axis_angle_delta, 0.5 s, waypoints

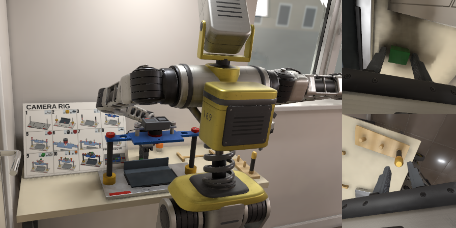R 282 -359 148, 0 0 -100, -87 -50 0, 36. L 491 83 16, 0 1 -100, 100 -1 0, 54. Base. Camera -772 477 668, 88 -36 -30, -35 -93 8

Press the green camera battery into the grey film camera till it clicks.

right position: 0.0 0.0 0.0
left position: 0.0 0.0 0.0; rotation: -0.75 0.19 0.64 0.6; gripper: 3.0
base: 0.0 0.0 0.0
